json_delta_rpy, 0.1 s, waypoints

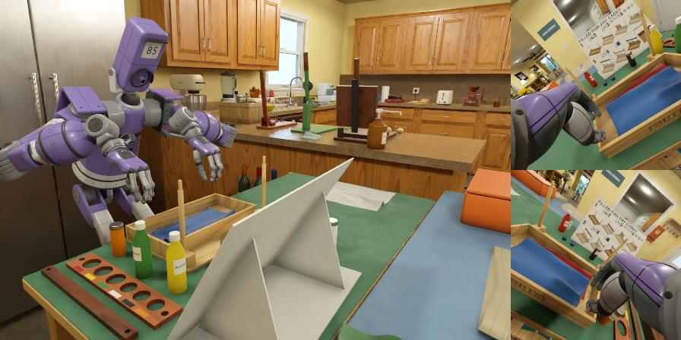R 580 -284 116, 18 0 -98, 98 0 18, 26, tips 15 27 124, 23 67 125, 6 68 125, -10 40 66. L 581 -34 116, 18 0 -98, -98 0 -18, 27, tips 15 -26 125, 23 -67 125, 6 -68 125, -10 -41 66. Base. Camera 1346 -768 424, -60 76 -26, 79 62 1

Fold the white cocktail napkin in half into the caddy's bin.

{"right": {"position": {"x": -13.3, "y": 5.8, "z": 6.2}, "rotation": {"roll": -0.1, "pitch": 1.0, "yaw": -0.1}, "grip": 0.28, "thumb": {"thumb_x": 0.0, "thumb_y": -0.8, "thumb_z": 0.8}, "index": {"index_x": 0.8, "index_y": -0.5, "index_z": 1.0}, "middle": {"middle_x": -0.1, "middle_y": 0.1, "middle_z": 0.6}, "ring": {"ring_x": 0.0, "ring_y": 0.0, "ring_z": 0.1}}, "left": {"position": {"x": -13.5, "y": -1.7, "z": 5.8}, "rotation": {"roll": 0.2, "pitch": 0.9, "yaw": -0.2}, "thumb": {"thumb_x": 0.1, "thumb_y": 0.1, "thumb_z": -0.3}, "index": {"index_x": 0.0, "index_y": -0.1, "index_z": 0.0}, "middle": {"middle_x": -0.1, "middle_y": -0.2, "middle_z": 0.0}, "ring": {"ring_x": 0.0, "ring_y": 0.1, "ring_z": -0.1}}, "base": {"forward": 0.1, "left": -0.1, "turn_left": 0.0}}
